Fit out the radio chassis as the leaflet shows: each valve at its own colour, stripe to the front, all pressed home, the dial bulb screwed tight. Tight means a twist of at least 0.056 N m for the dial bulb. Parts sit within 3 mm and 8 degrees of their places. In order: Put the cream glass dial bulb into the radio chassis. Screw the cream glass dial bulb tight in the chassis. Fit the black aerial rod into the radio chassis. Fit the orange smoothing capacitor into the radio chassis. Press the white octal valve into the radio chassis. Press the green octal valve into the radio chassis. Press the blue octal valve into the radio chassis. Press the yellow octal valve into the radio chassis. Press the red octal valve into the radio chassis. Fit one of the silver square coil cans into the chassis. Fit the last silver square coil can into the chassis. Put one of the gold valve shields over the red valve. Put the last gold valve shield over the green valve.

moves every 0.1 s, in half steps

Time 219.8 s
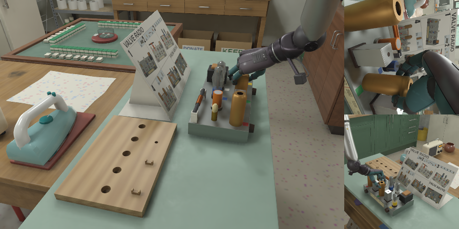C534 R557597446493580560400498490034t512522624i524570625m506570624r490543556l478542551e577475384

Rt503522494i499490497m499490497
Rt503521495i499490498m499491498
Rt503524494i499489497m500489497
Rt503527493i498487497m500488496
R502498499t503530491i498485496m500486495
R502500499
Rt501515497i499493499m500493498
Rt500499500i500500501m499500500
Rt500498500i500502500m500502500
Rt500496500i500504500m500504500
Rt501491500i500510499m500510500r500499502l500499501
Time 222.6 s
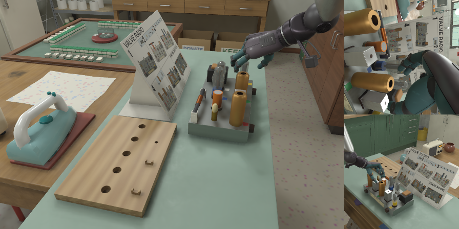C534 R561582441493580560400498490061t515508624i524585626m507585625r490540566l479539560e588462375

R570430413
R574434408
R574436407
R571436410
R564438420
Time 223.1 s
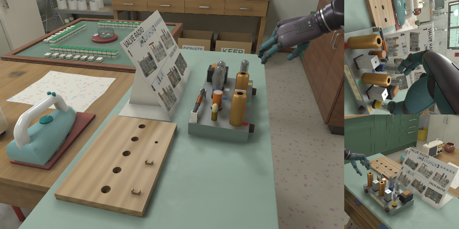C534 R575569423492579560401498490062t515508624i524585626m507585625r490540566l479539560e613448359

R546444443
R529452467
R511468486
hold
hold
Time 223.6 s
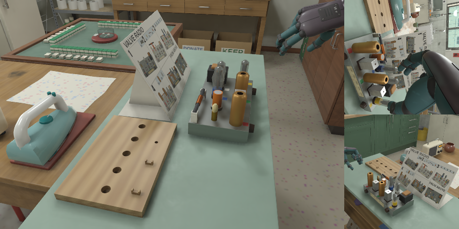C534 R581560416492580560401498490062t515508624i524585626m507585625r490540566l479539560e637445347

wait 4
R501498502
hold
hold
R501500502
hold
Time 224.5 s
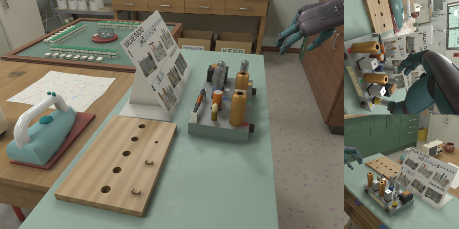C534 R580560416493580560400498490062t515508624i524585626m507585625r490540566l479539560e638445347

hold
hold
hold
hold
hold
